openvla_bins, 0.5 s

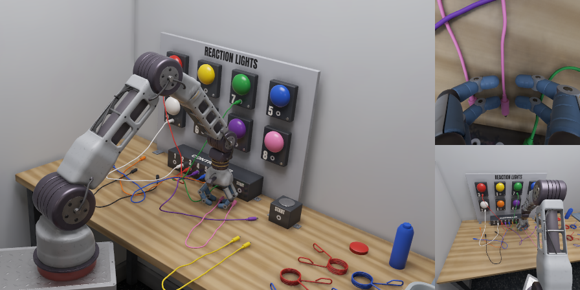R -2 210 1806, -7 92 39, -92 -22 34, 22, tips 18 -19 130, 18 19 130, -18 19 130, -18 -19 131. Base. Camera 893, 8 -92 -39

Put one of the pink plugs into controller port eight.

128 128 128 128 128 128 19 128 133 128 128 122 128 128 121 128 128 136 128 128 128 128
